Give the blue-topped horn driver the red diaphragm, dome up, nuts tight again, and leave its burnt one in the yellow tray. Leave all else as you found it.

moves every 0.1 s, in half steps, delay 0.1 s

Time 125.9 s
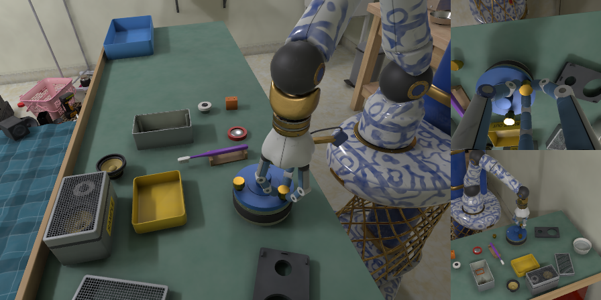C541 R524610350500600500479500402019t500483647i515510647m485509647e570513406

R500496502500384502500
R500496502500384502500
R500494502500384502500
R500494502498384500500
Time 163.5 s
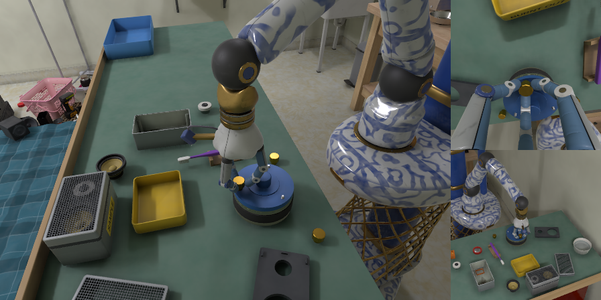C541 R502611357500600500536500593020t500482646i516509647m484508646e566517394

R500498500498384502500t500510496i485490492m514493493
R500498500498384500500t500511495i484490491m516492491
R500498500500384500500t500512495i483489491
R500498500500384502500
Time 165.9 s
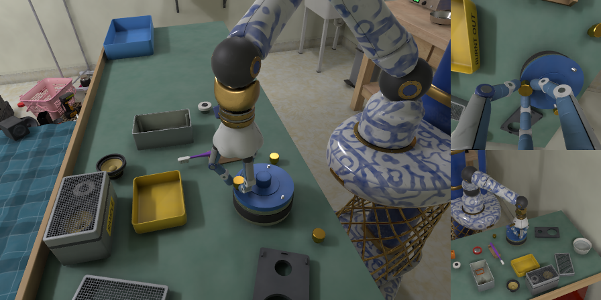C541 R502611357500600500600500508020t500481646i515508647m485508646e548527421

R500494502
hold
hold
Rt500506498i492494496m509496496
R502496502500504500500t500499500i500500501m501500500
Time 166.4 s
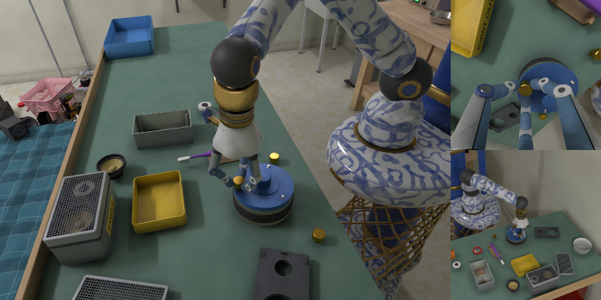C541 R502611357500600500598500519020t500481646i515508647m485508646e547528422

R500494502500512500500i501500500m499500500
R500494500500526500500t500499500i501501500m499501500
R500496500500562500500t500498500i502501499m499501499
R502498500500596498500t500497500i502502499m498501499
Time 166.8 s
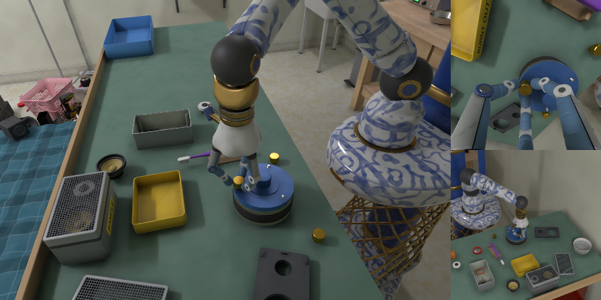C541 R502610357500600500600500504024t500480646i517509647m482510647e549526420

R502498498500612498500
R500500500500614498500t500500499i502501500
R500500500502614498500t500501500i503501500m499501500
R500500500502614498500t500500501i502501500
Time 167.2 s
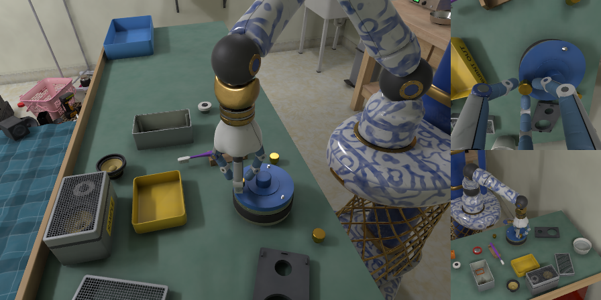C541 R502610357500600500571499429028t500478646i519510647m481511646e554522414

R500500500500614498500t500499501
R500500500500614498500t500499500i500501500e514490482
R500500500502614498500
R498498500502616498500
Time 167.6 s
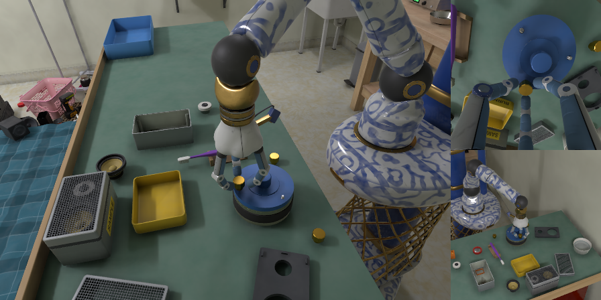C541 R502610357500600500494500400030t500477647i520511647m480511646e557520409

R500498500500614500500
R500500500500614500500
R500500500500614498500
R500500500500614498500
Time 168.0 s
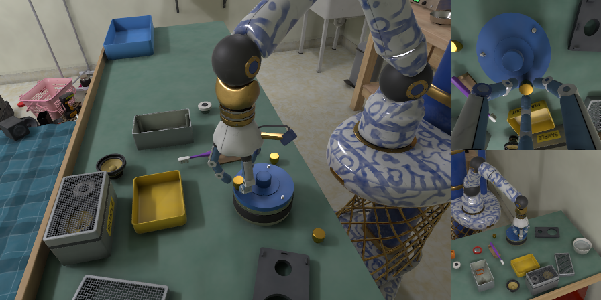C541 R502610357500600500421500439030t500477646i520512647m480511646e560518404

R500500500502616498500e510498487
R500500500502614498500
R498500500500614500500
R500498500500614500500
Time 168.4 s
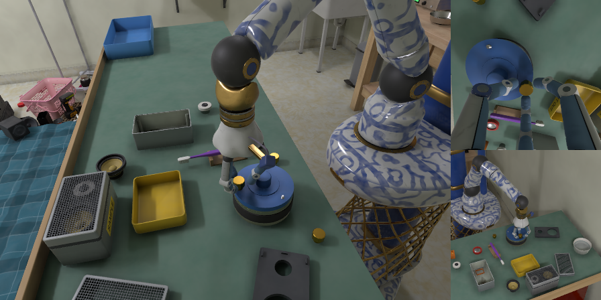C541 R502610357501600500402501520030t500477646i520512647m480511646e563517401

R502500500500616500500
R500500500500616498500
R500498500500614498500
R500500500502614500500
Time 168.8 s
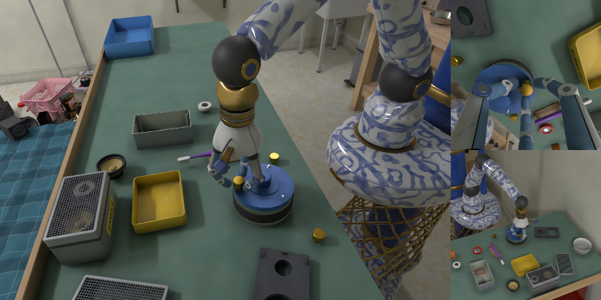C541 R502610357501600500451501587030t500477646i520512647m480511646e565517397

R500502500502614500500
R500502500500614500500
R500502500500614500500e505500491
R500504500500606498500
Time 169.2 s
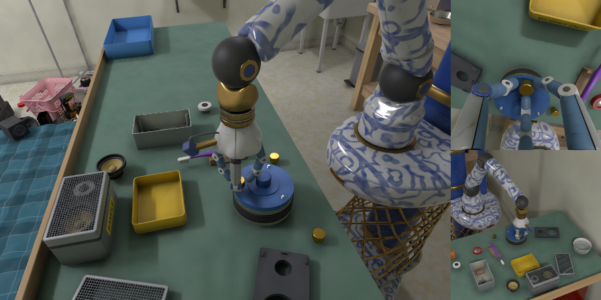C541 R502610357500600500533500594030t500477646i520512647m480511646e567517394

R500502500500568498500
hold
R500500500500504500500
R500500500
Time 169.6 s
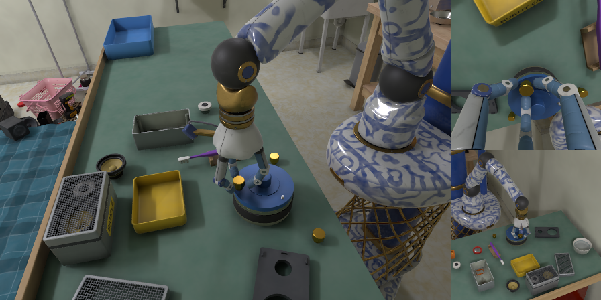C541 R502610357500600500568500573030t500477646i520512647m480511646e567517393

hold
Rt500502500i498499500m502499500
R500500500500498500500t500505500i496498500m504498500
hold
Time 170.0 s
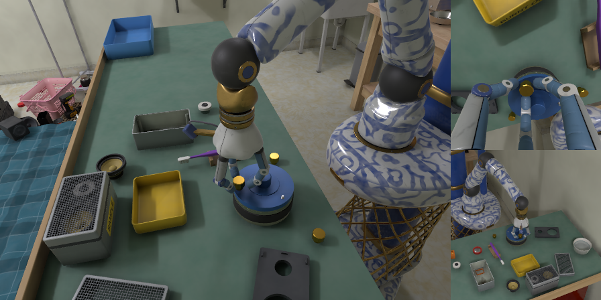C541 R502611357500600500568500573027t500479646i519511647m482511646e567517393

R500500500500498500500t500505500i496497500m504498500
R500500500500496500500t500505500i499500500m502499500
R500500500500496500500t500502500i497498499m503498499
R500500500500486500500t500506497i490494495m509495495
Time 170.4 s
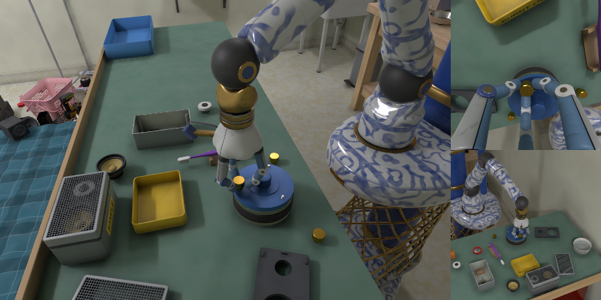C541 R502611357500600500566500575022t500483647i517510647m483510647e567517393

R502500502500448502500t500510495i485491492m515492492
R502498502500408502500t500508496i488492494m512494494
R500498500500388500500t500509496i488492494m513494494
R500498500500384500500t500510495i487492493m514494493
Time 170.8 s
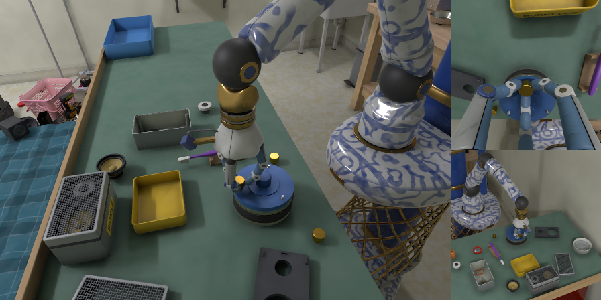C541 R502611357500600500515500599019t500483646i515510646m484508646e566517395

R500498500500384502500t500511494i486491492m516493492
R500498500498384502500t500512494i485490491
R500496500498384500500
R500496500500384500500m517493491
